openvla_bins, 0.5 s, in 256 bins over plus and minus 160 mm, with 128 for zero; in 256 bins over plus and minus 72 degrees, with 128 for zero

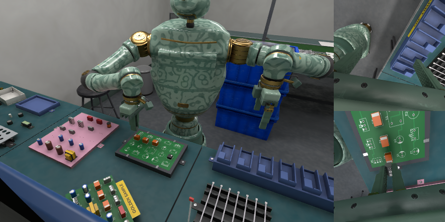R -132 63 824, -2 84 54, -43 48 -76, 12. L 340 17 730, -1 84 55, -21 53 -82, 110. Base. Camera 574, 2 -84 -54

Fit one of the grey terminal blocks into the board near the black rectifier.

217 148 113 128 128 128 18 128 128 128 128 128 128 255 128 128 128
